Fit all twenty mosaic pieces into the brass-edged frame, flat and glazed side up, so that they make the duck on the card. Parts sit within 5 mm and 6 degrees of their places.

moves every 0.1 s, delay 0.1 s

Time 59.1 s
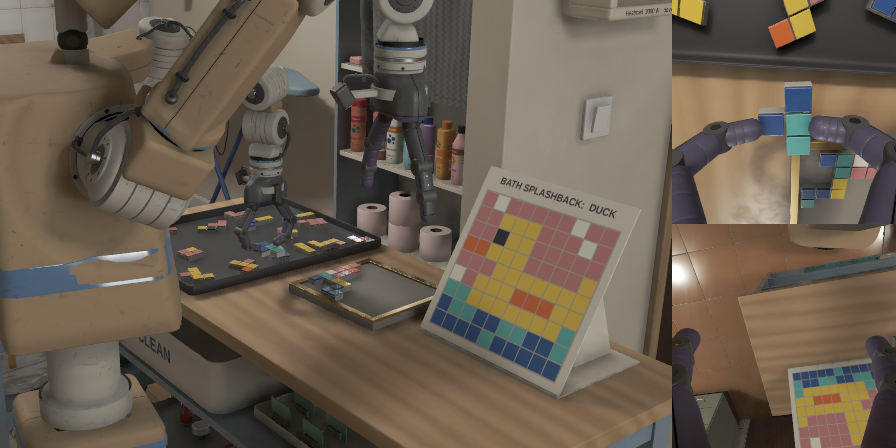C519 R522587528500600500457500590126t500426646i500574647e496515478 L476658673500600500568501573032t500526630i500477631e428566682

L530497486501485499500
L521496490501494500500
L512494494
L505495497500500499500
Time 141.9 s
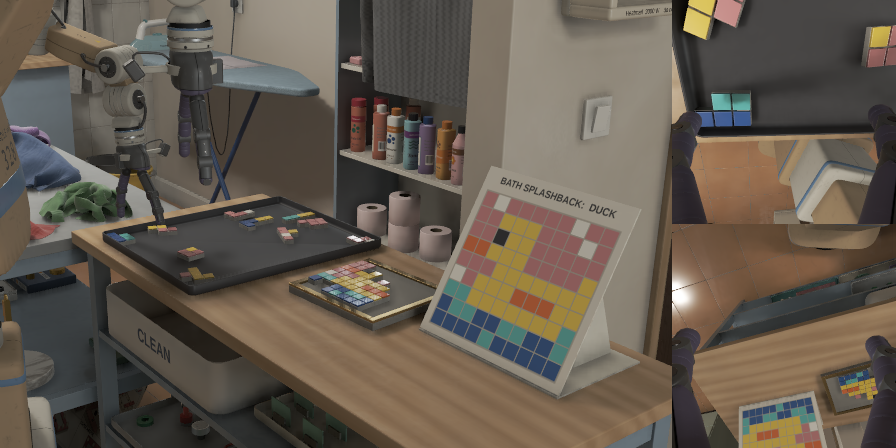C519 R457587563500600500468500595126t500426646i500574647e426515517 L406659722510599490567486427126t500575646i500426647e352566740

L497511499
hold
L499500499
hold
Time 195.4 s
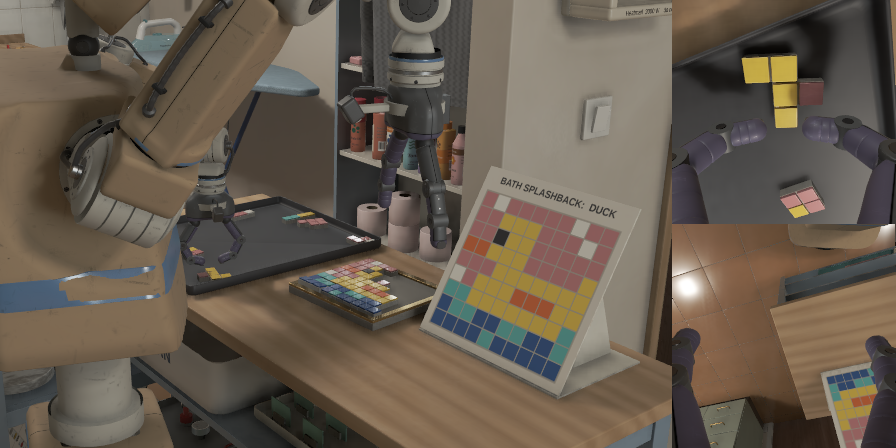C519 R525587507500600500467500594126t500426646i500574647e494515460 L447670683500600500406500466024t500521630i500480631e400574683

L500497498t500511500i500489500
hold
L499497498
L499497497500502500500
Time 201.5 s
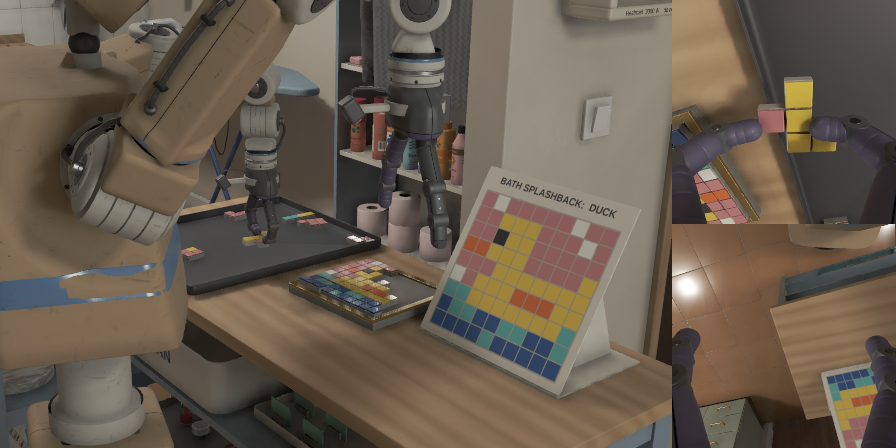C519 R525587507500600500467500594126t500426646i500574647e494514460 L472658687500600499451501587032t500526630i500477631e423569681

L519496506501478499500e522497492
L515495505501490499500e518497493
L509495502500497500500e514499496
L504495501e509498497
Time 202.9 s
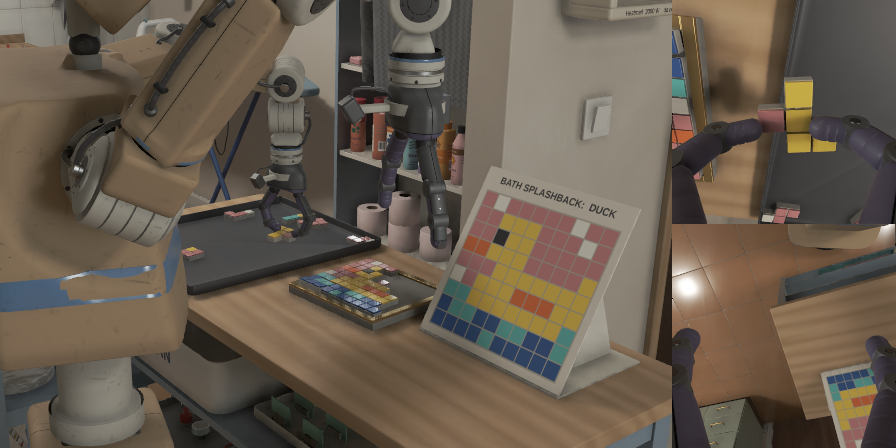C519 R525587507500600500467500594126t500426646i500574647e494515460 L483657691500600500424500565032t500526630i500477631e434568678

hold
B499501496
B497505485
B495511470
B492516455
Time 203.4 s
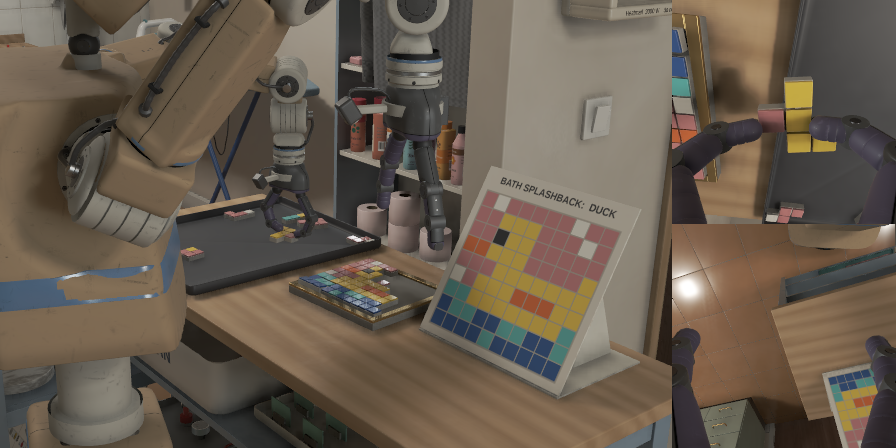C519 R524587505500600500469500595126t500426646i500574647e491515459 L485657690500600500425500566032t500526630i500477631e436568678

B490520442
L498498500 B489522436
B489524433
B489524435
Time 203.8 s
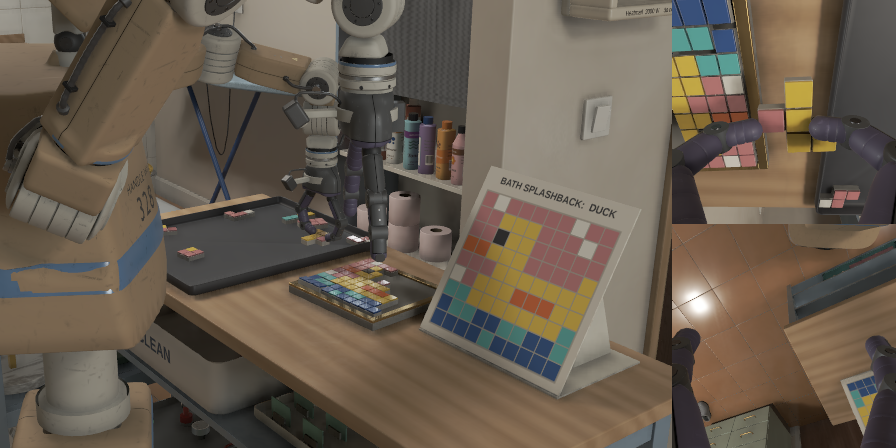C519 R509587496500600500485500599126t500426646i500574647e470515456 L502657685500600500437500578032t500526630i500477631e452568681

B489522439
B491518449
B494513463
B496507479
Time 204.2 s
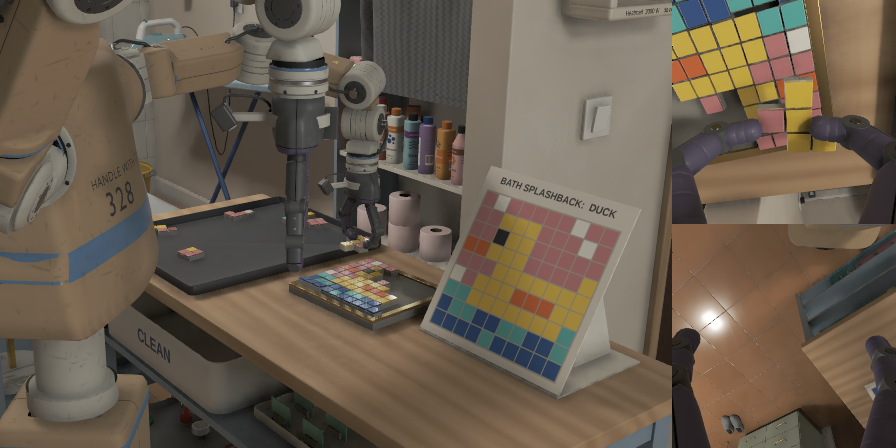C519 R493587489500600500503500600126t500426646i500574647e447515457 L519657676500600500452500588032t500526630i500477631e470568681

hold
hold
hold
hold
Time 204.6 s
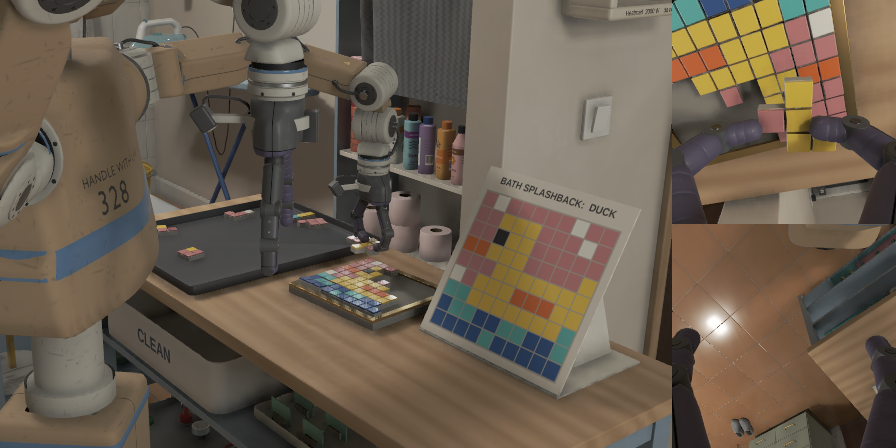C519 R489587488500600500507500600126t500426646i500574647e442515457 L523657673500600500456500590032t500526630i500477631e473568681

L509502491500493500500
L519507482500485500500
L518513482501484500500
L512518488501486499500
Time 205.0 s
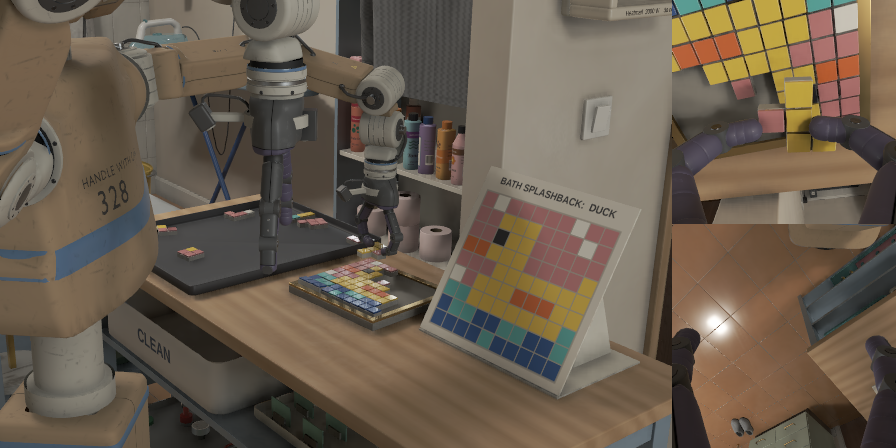C519 R489587488500600500507500600126t500426646i500574647e442515457 L527659670499600500446500584032t500526630i500477631e478570676

L505516495500492499500
L500510499500497499500
L499504499
hold
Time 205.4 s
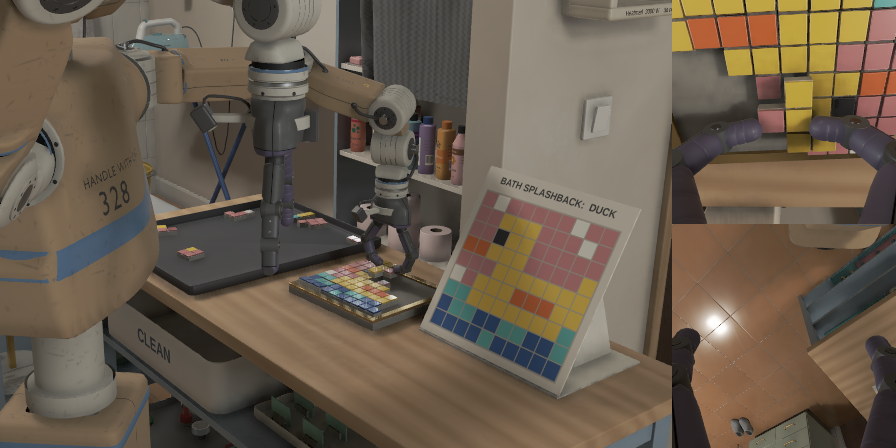C519 R489587488500600500507500600126t500426646i500574647e442515457 L531666667500600500435500576032t500526630i500477631e481575671

hold
L498498499
hold
hold
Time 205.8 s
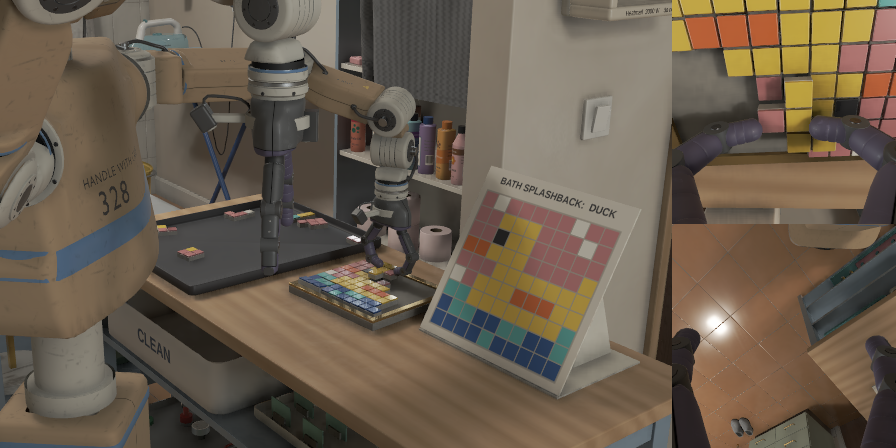C519 R489587488500600500507500600126t500426646i500574647e442515457 L531667667500600500435500576032t500526630i500477631e481575671

L499498499
L499500499500499501500
L499502499
L498503499500500500500
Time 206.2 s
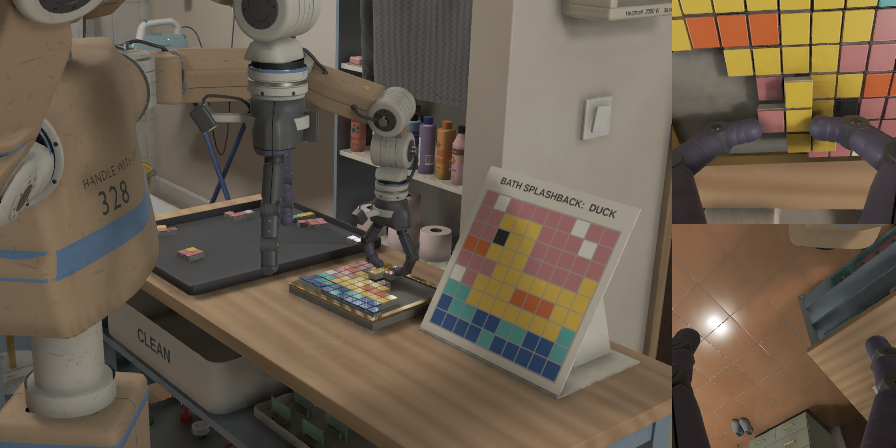C519 R489587488500600500507500600126t500426646i500574647e442515457 L531667667500600500434500575032t500526630i500477631e482575670

L498502499
hold
hold
hold
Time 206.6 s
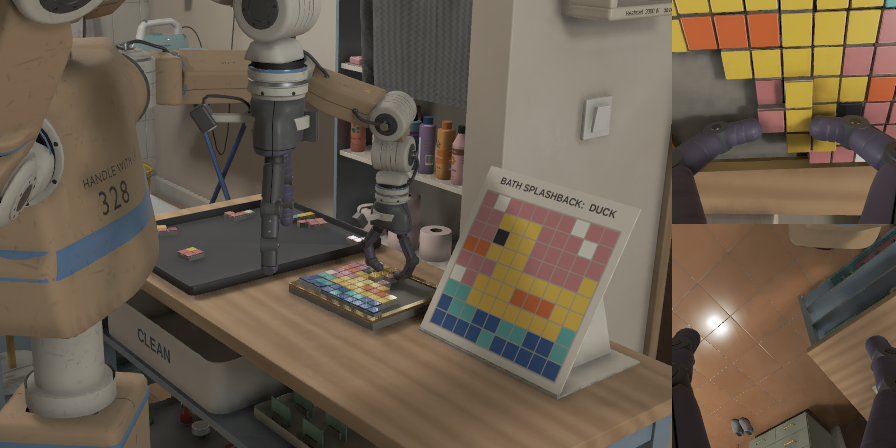C519 R489587488500600500507500600126t500426646i500574647e442515457 L531668667499600500434500575032t500526630i500477631e482576670

L498500499
L498502499
hold
L498499499
hold
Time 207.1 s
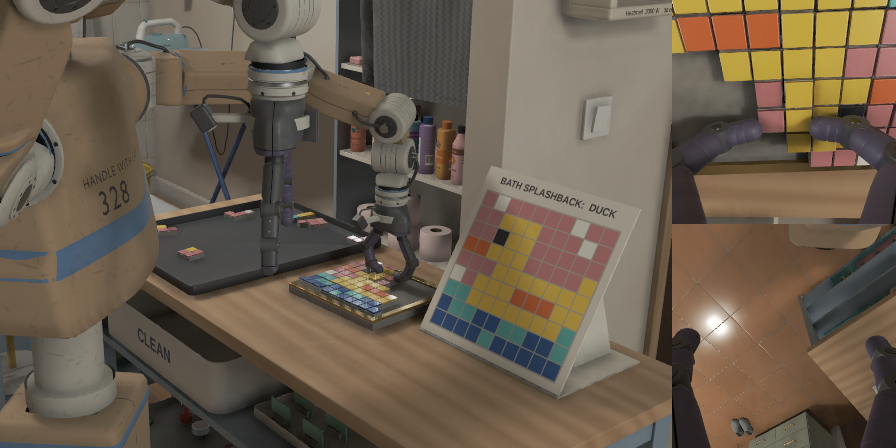C519 R489587488500600500507500600126t500426646i500574647e442515457 L531669667499600500434500575032t500526630i500477631e482577670

hold
Lt500495498i500507498
Lt500498499i500502499
Lt500501500i500499500
Lt500504500i500497500
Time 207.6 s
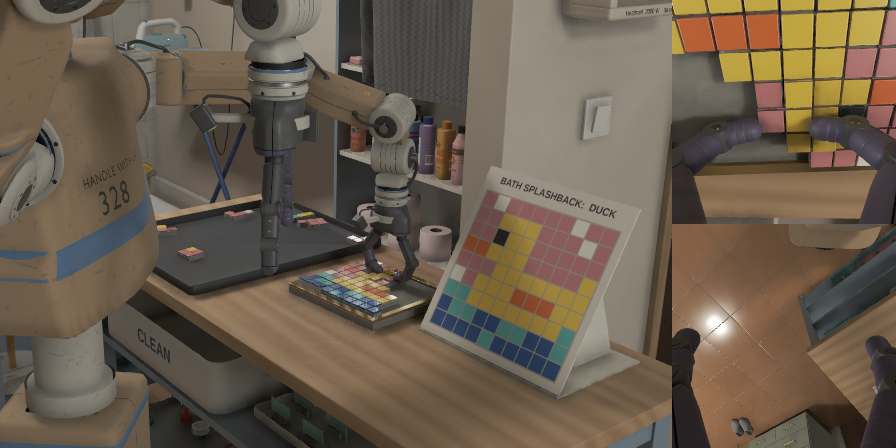C519 R489587488500600500507500600126t500426646i500574647e442515457 L531669667499600500434500575032t500526630i500477631e482577670

Lt500505500i500495500
Lt500503500i500495500
hold
hold
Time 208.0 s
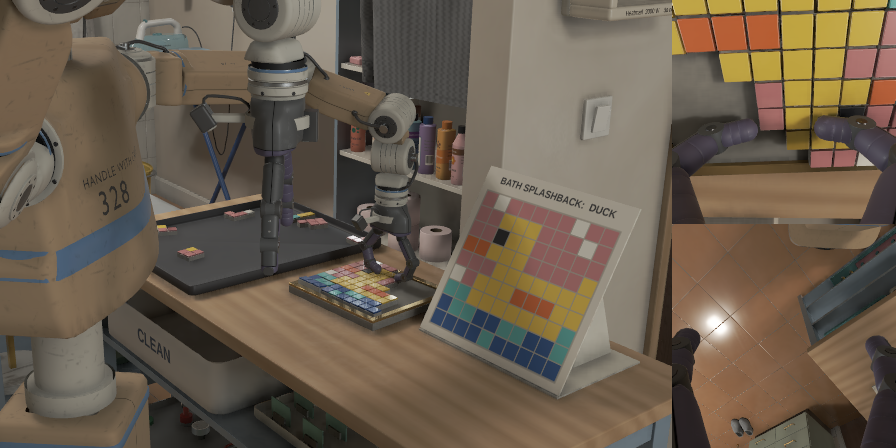C519 R489587488500600500507500600126t500426646i500574647e442515457 L531669667499600500434500575041t500530630i500473631e482577670

L498497499t500499500
L498492499
L498484500500499500500
L496472500500495500500
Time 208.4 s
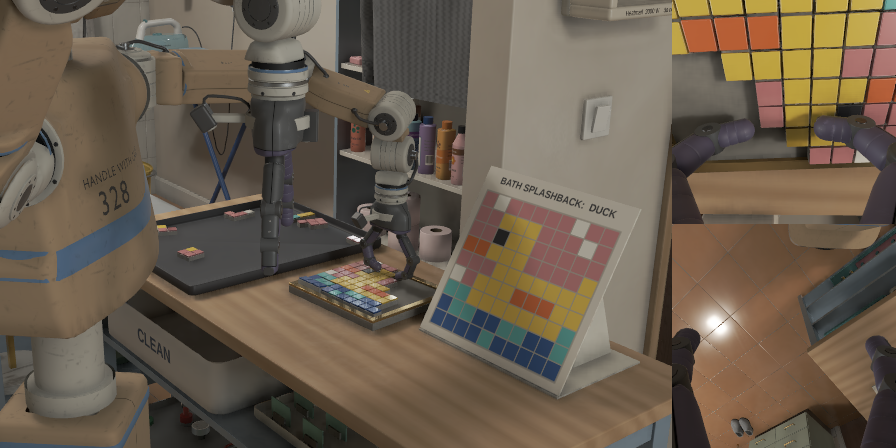C519 R489587488500600500507500600126t500426646i500574647e442515457 L531667667499600500434500575041t500529630i500471631e482576670

L492462499500489500500e493478508
L478458500500484500500e483469519
L464460501500482500500e472467528
L456474502500483500500e469479528
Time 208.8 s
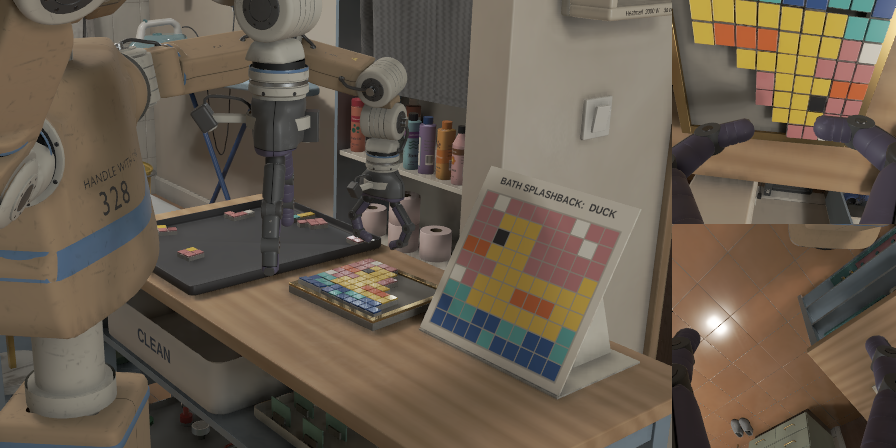C519 R489587488500600500507500600126t500426646i500574647e442515457 L524652667501600500421500562041t500529630i500471631e476566677

L457489502499485501500e472491523
L473497501499491501500e484497512
hold
hold
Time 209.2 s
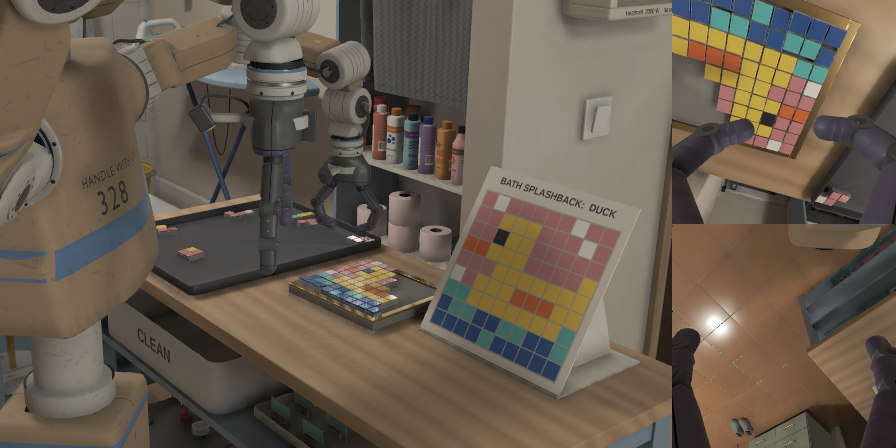C519 R489587488500600500507500600126t500426646i500574647e442515457 L511647668501600500412501547041t500529630i500471631e464560688

L498498498500500501500
L497498499
B500501499
B497504498
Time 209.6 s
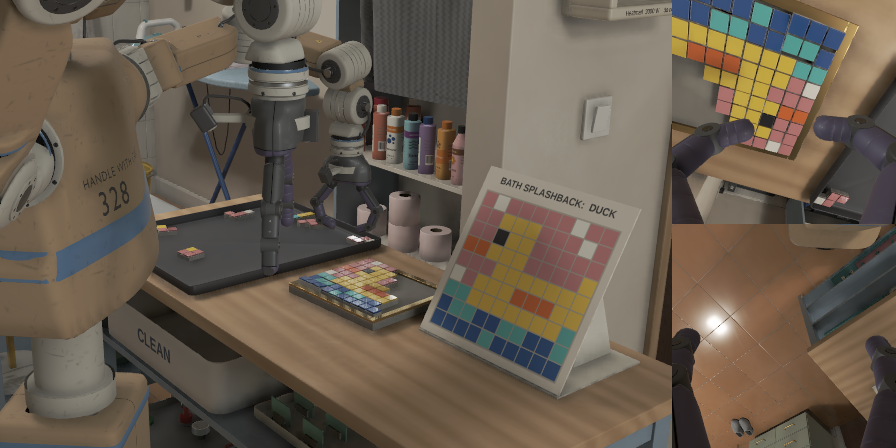C519 R489587488500600500507500600126t500426646i500574647e442515457 L511647668500600500412500547041t500529630i500471631e464560688

B492509496
B486515492
B481522489
B476528487
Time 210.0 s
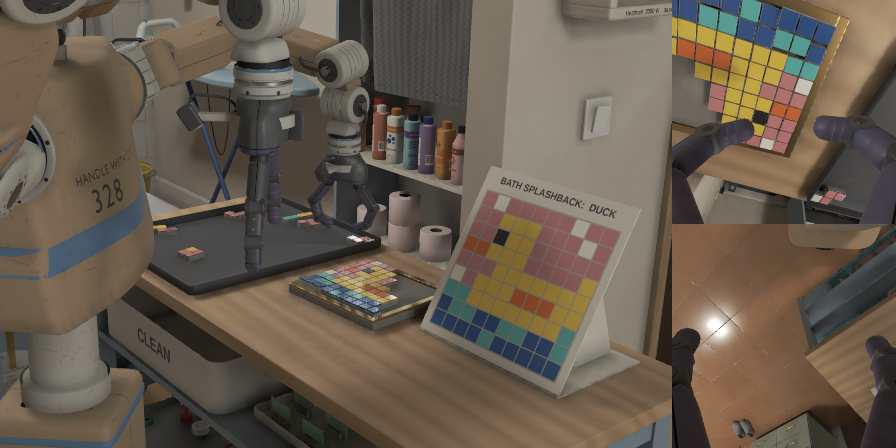C519 R484587491500600500509500600126t500426646i500574647e437515461 L509647671500600500413500549041t500529630i500471631e462560691

B472532485
B469536483
B466540481
L499499500 B464543480
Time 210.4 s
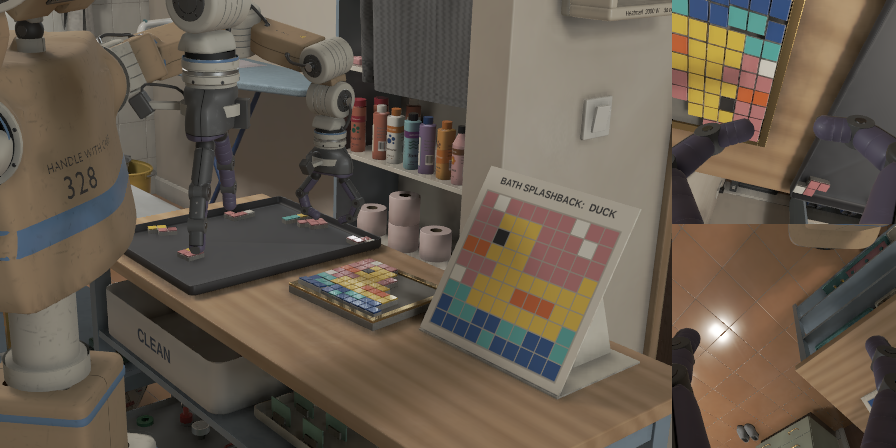C519 R469587504500600500513500599126t500426646i500574647e422515475 L502647682500600500415500553041t500529630i500471631e458560703

B462544480
B461545480
B462545479
B465541481
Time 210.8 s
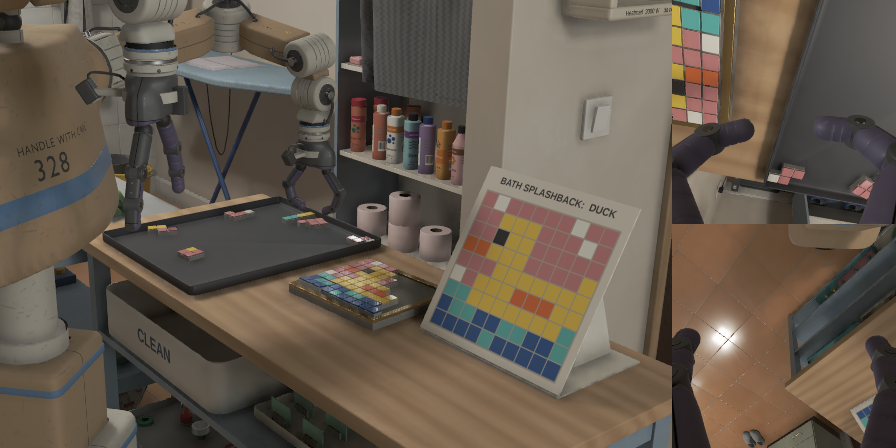C519 R450587522500600500520500598126t500426646i500574647e402515495 L494647698500600500419500558041t500529630i500471631e452560721

B467539482
B470536483
B473532485
B478526488
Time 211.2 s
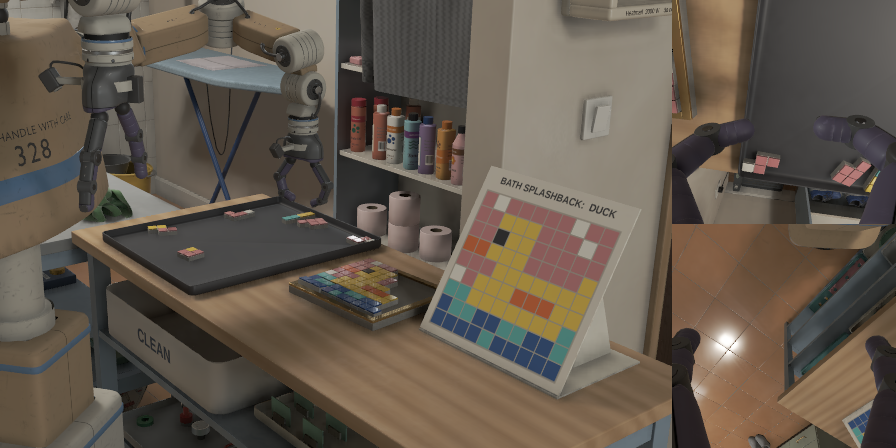C519 R435587537500600500525500597126t500426646i500574647e385515514 L489647710500600500422500562041t500529630i500471631e448560736

B482520491
B488514494
B494508496
hold
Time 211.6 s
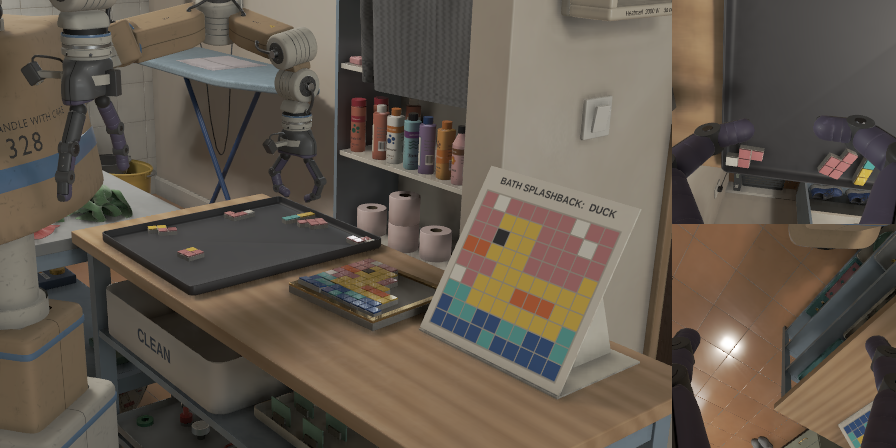C519 R428587545500600500527500596126t500426646i500574647e376515524 L487647717500600500423500564041t500529630i500471631e446560745

hold
hold
hold
hold
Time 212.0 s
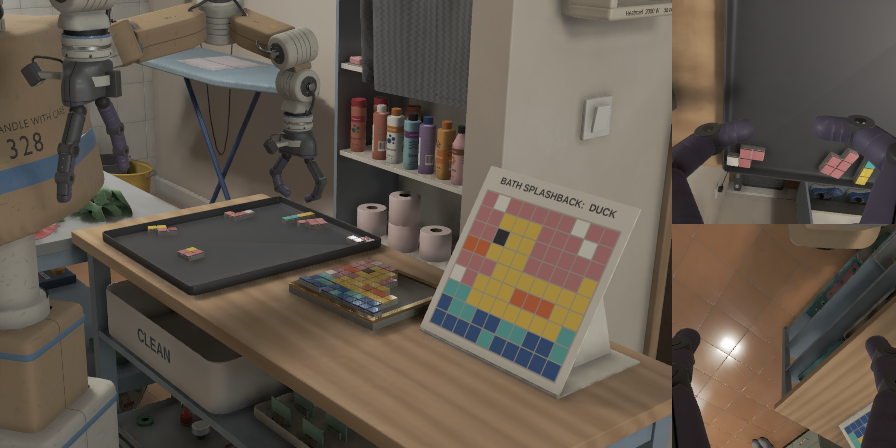C519 R428587545500600500528500596126t500426646i500574647e376515525 L487647717500600500424500565041t500529630i500471631e446560746

hold
hold
L508498516500505500500t500501500
L518498534500511500500
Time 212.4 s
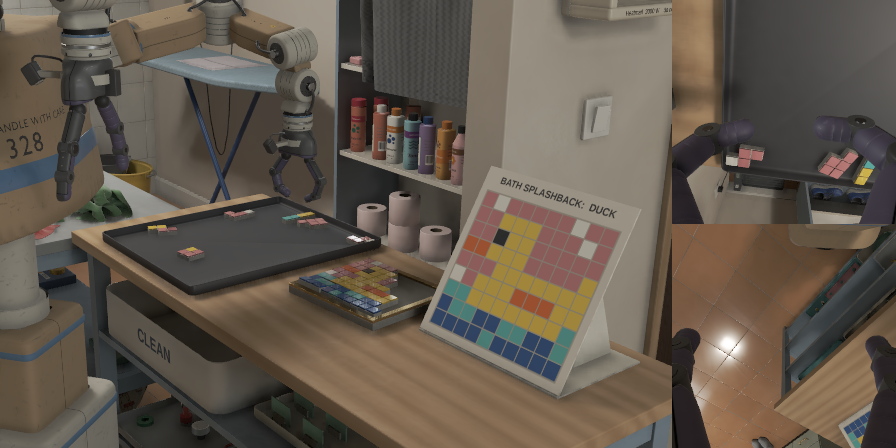C519 R428587545500600500527500596126t500426646i500574647e376515525 L487647717500600500424500565041t500529630i500471631e446560746

L524499547500514500500
L524501552501516499500
L516505555501516499500
L506512554501516499500
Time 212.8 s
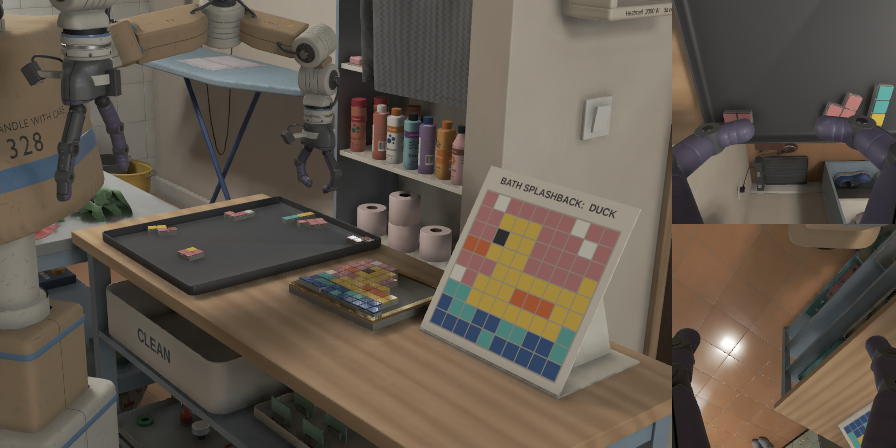C519 R428587545500600500527500596126t500426646i500574647e376515525 L498648738499600499440500580042t500530630i500471631e447561745

L495526547501517499500
L488537534501516499500e497527507
L489539520501512499500e498528504
L494534509501507499500e501524498
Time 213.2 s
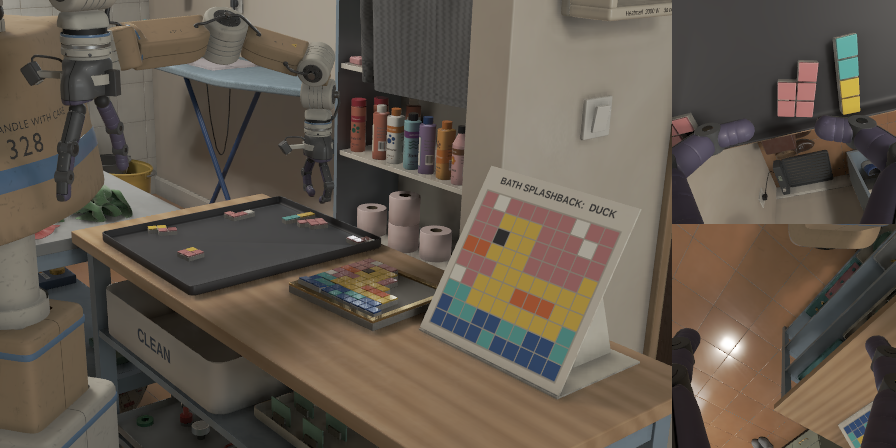C519 R428587545500600500527500596126t500426646i500574647e376515525 L496661757499600499461500592042t500530630i500471631e447569746

L497524502e503518496
L498516500e501513495
L498506500e502507497
hold
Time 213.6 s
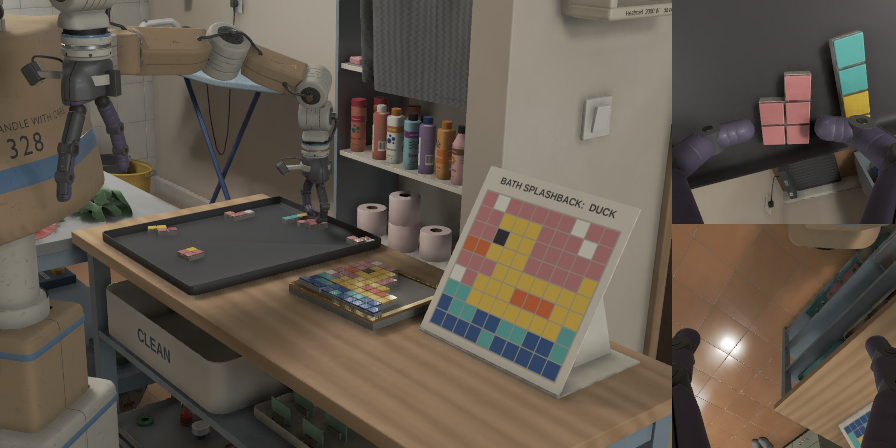C519 R428587545500600500528500596126t500426646i500574647e376515525 L495672758500600500465500594042t500530630i500471631e447577745

L498498499
hold
L499499499
L499502499
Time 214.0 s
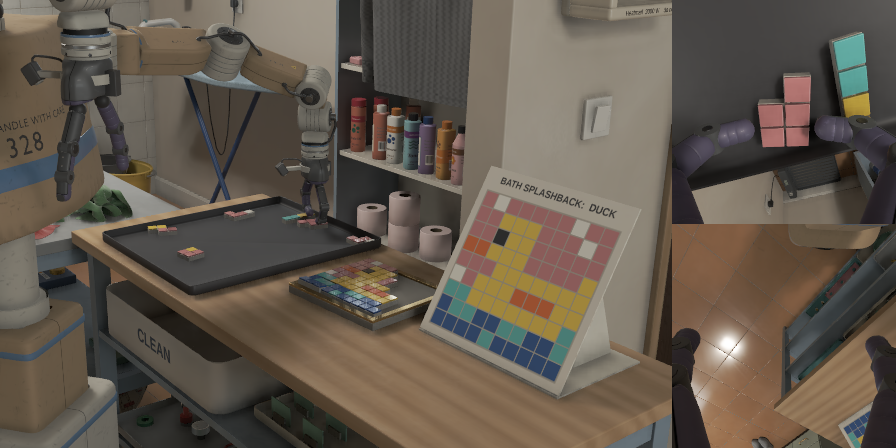C519 R428587545500600500527500596126t500426646i500574647e376515525 L495672758500600500465500594042t500530630i500471631e447577745

L498504499
L498502499
hold
hold
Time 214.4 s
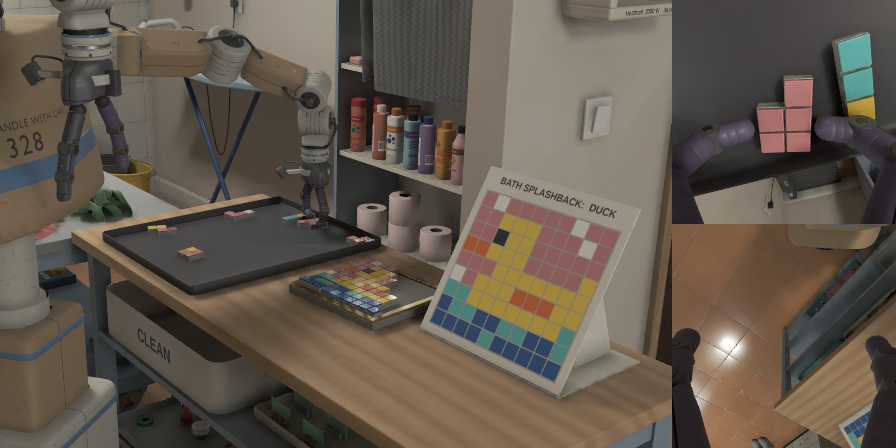C519 R428587545500600500527500596126t500426646i500574647e376515525 L495674758500600500465500594042t500530630i500471631e448578745

Lt500494500i500505500
hold
Li500505500
Lt500502500i500505500
Lt500500499i500503498
Lt500498498i500505497
L498498500
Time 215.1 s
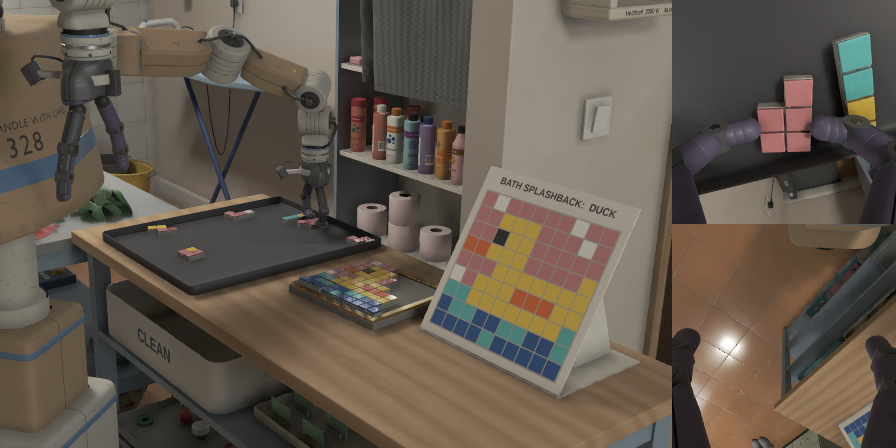C519 R428587545500600500527500596126t500426646i500574647e376515525 L495673758500600500465500594033t500526630i500477630e447578745

L498493500t500496499i500505499
L498486499500502500500t500495499
L499476498500509500500i500507498
L499469495500518500500t500494498i500509497
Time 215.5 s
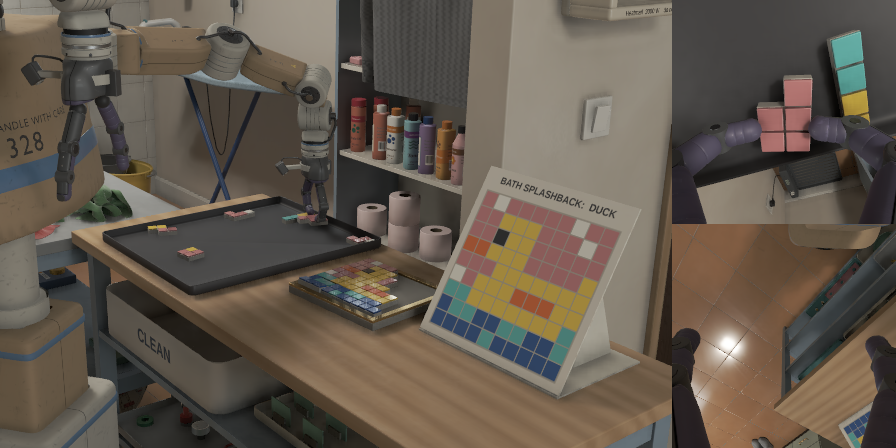C519 R428587545500600500527500596126t500426646i500574647e376515525 L495670758500600500467500595033t500525630i500476631e447577746

L501469481500527500500i500510496
L502475466500533500500
L504486457500535500500
L506495453500535500500
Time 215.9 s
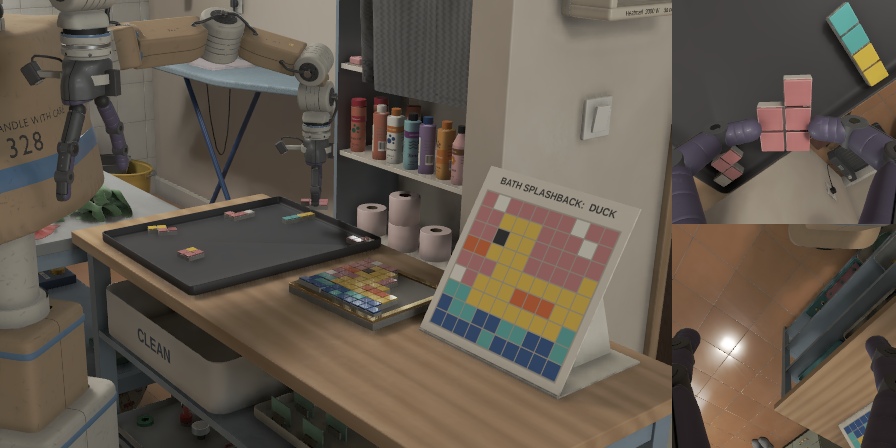C519 R428587545500600500527500596126t500426646i500574647e376515525 L497659748501600500510500600032t500525630i500476631e445569747

L506498450500536501500
L505498453500534500500
L504497460500527500500e513492482
L503496468499518500500
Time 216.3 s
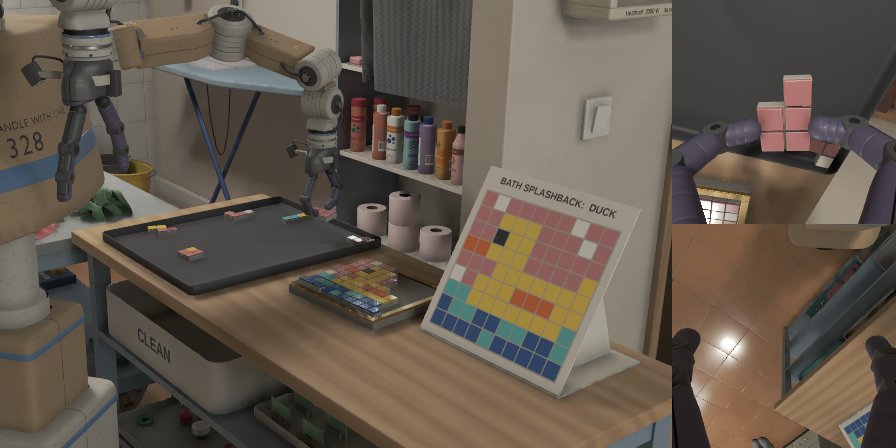C519 R429587545500600500528500596126t500426646i500574647e376515525 L499659727500600500559499581032t500525630i500476631e450567741

L501495479499509500500
L500494489
L500495495
L499497498
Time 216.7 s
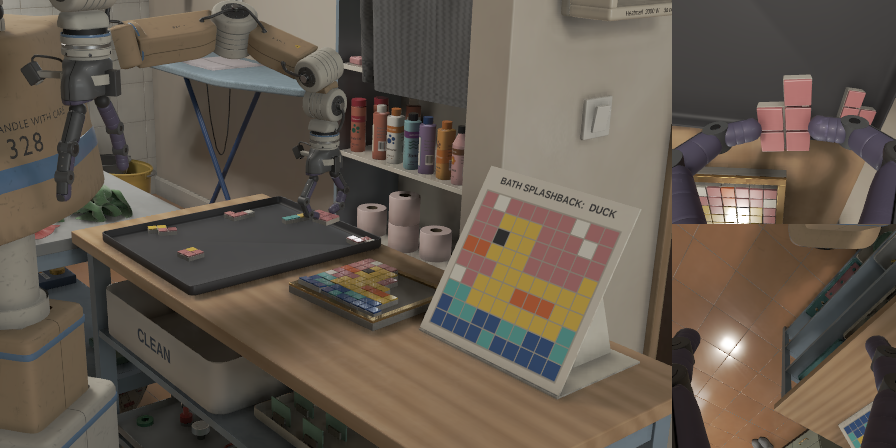C519 R428587545500600500527500596126t500426646i500574647e376515525 L501657720500600500568500573032t500525630i500476631e453565736

hold
hold
hold
B504496499
B512489496
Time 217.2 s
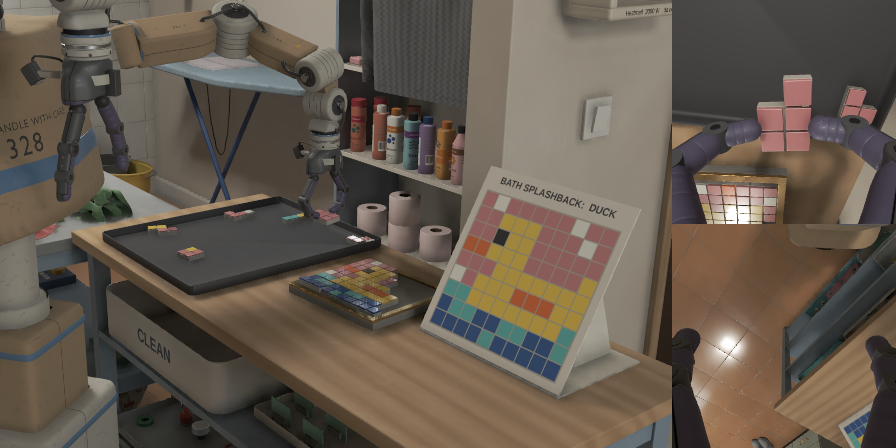C519 R428587545500600500528500596126t500426646i500574647e376515525 L501657719500600499568500573032t500525630i500476631e453565736

B520481494
L500498496501500500500 B528474491
B533469489
B536465489
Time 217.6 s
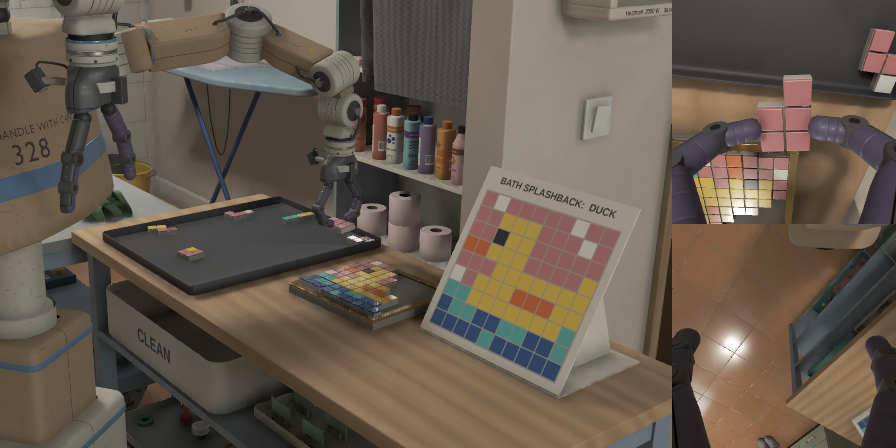C519 R434587531500600500530500595126t500426646i500574647e380515515 L510657704500600500570500572032t500525630i500476631e462565724

B539463488
B540462488
B536465489
B532470490
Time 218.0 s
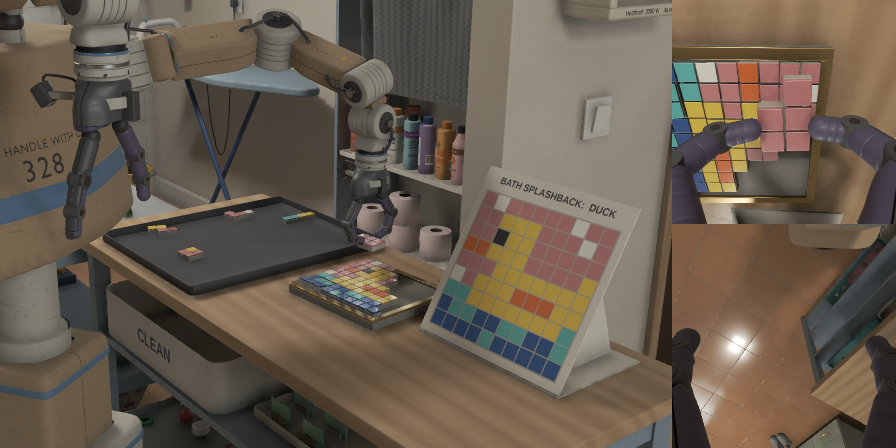C519 R442587508500600500533500594126t500426646i500574647e387515494 L524657678500600500572500569032t500525630i500476631e476564701

B526475491
B519481493
B511490497
hold
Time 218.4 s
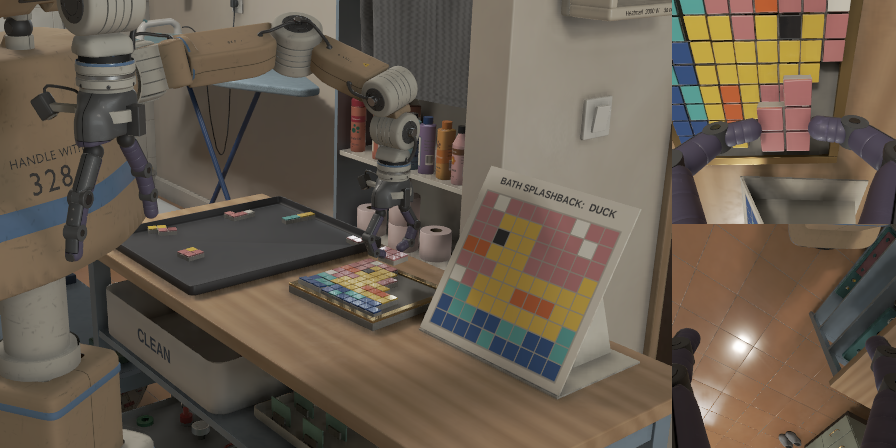C519 R445587494500600500535500594126t500426646i500574647e391515480 L532657662500600500574500567032t500525630i500476631e486564684

hold
hold
hold
hold
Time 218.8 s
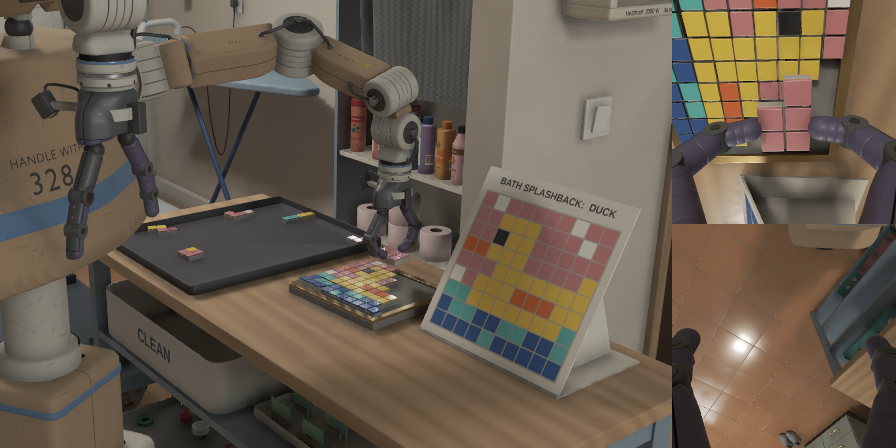C519 R446587495500600500535500594126t500426646i500574647e392515479 L532657662500600500574500567032t500525630i500476631e486564683

hold
hold
hold
L507502509499501500500
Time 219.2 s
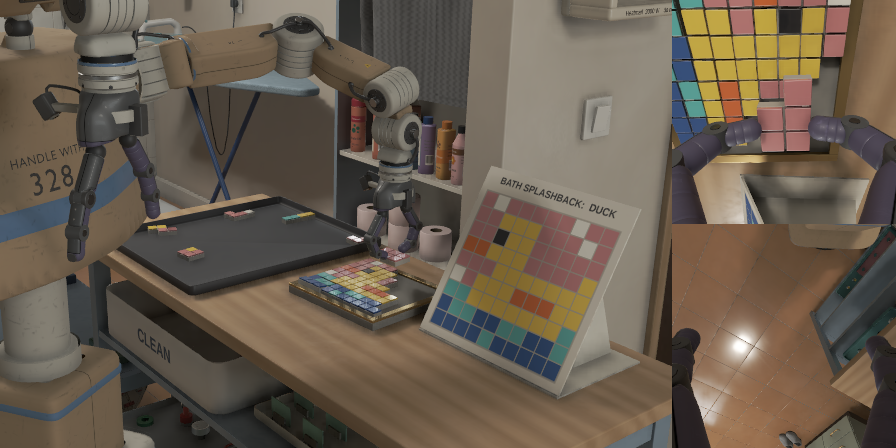C519 R446587495500600500535500594126t500426646i500574647e392515479 L532657662500600500574500567032t500525630i500476631e487565683

L516508517498502501500
L514514515
L508518509499501501500
L502514504
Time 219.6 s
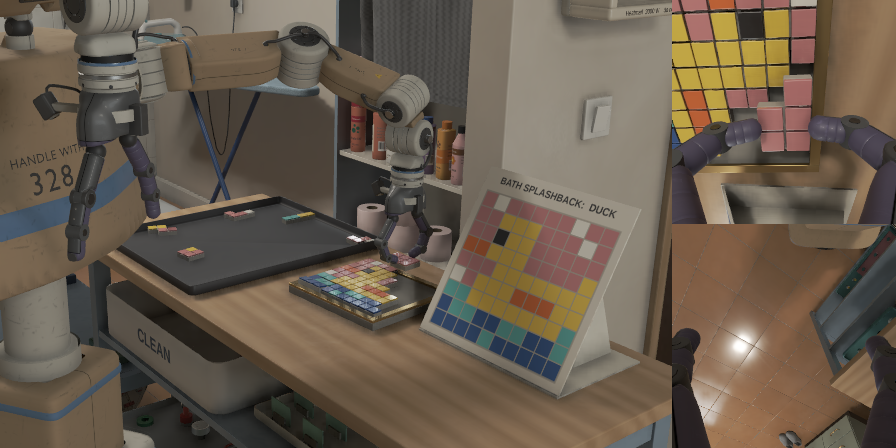C519 R446587495500600500535500594126t500426646i500574647e392515479 L538662668498600498575503566032t500525630i500476631e489568679

L500509501
hold
hold
L498498499
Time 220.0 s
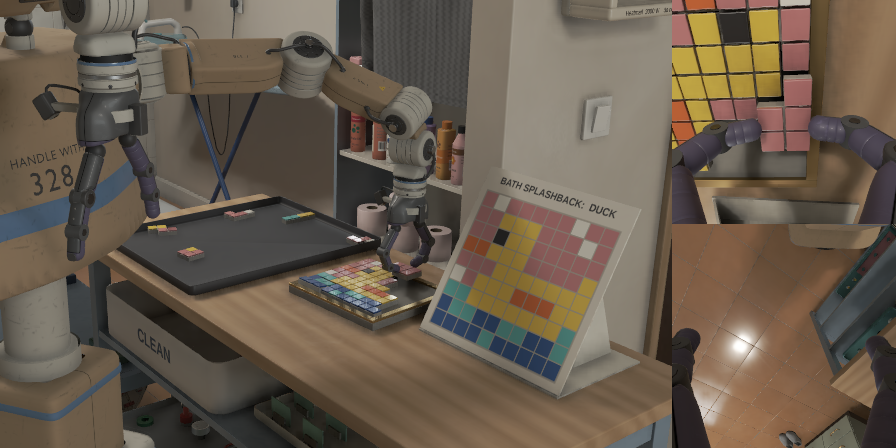C519 R446587495500600500535500594126t500426646i500574647e392515479 L538666669498600497575503566032t500525630i500476631e490572676

hold
L498499500
L498502499500501500500
L498505499
L498504499
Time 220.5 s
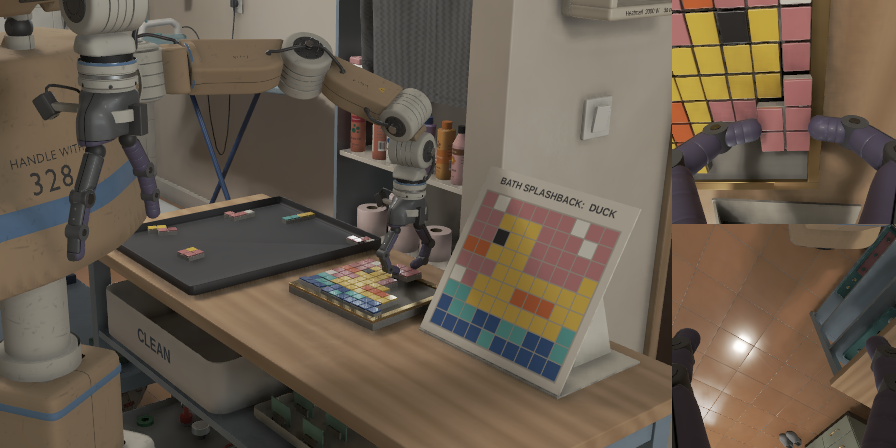C519 R446587495500600500535500594126t500426646i500574647e392515479 L538667668498600497576503565032t500525630i500476631e490572676

L498501499
L498500499
L498501500
hold
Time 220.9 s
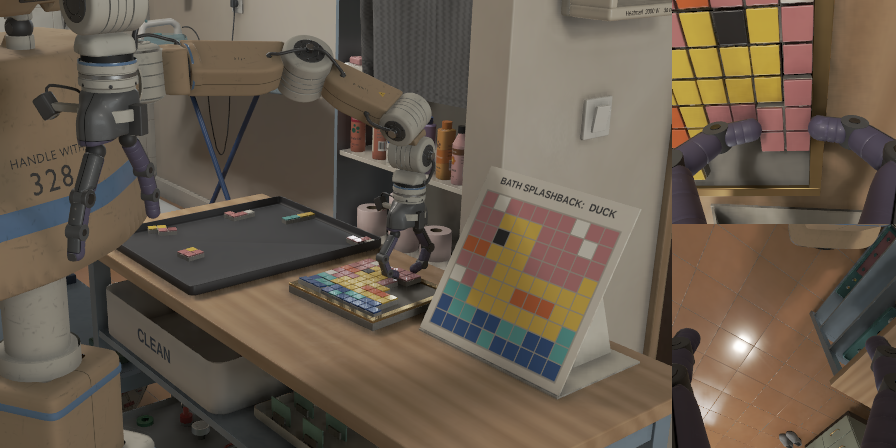C519 R446587495500600500535500594126t500426646i500574647e392515479 L538669668498600497576503565032t500525630i500476631e490574676

L498499500
L498498500
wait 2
Lt500497499i500505499
Lt500500501i500501500
Lt500502500i500498500
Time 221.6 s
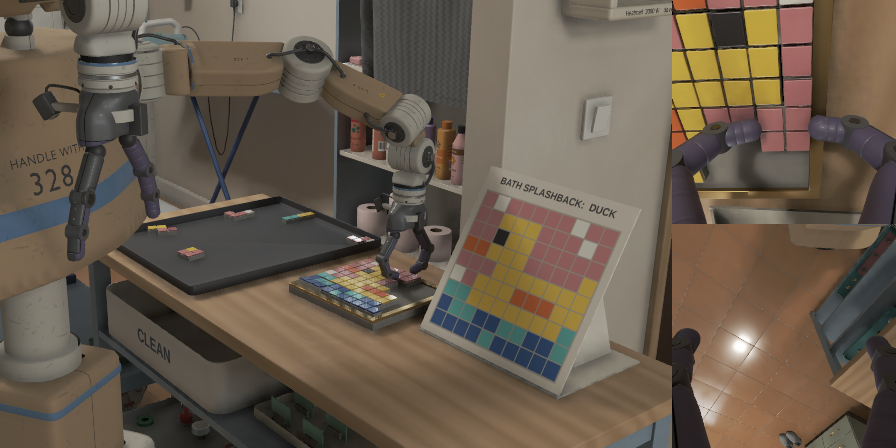C519 R446587495500600500535500594126t500426646i500574647e392515479 L538670669498600497576503565032t500525630i500476631e490574676

Lt500505500i500495500
hold
Lt500502500
Li500498499
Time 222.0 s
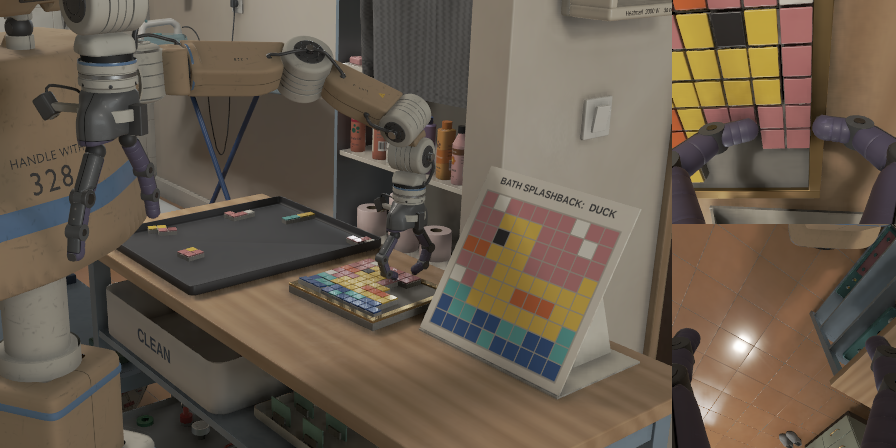C519 R446587495500600500535500594126t500426646i500574647e392515479 L538669669498600497576503565040t500529631i500473631e490574676

Lt500499499
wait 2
L498496500
L498493500
L498488500500503500500e500499499
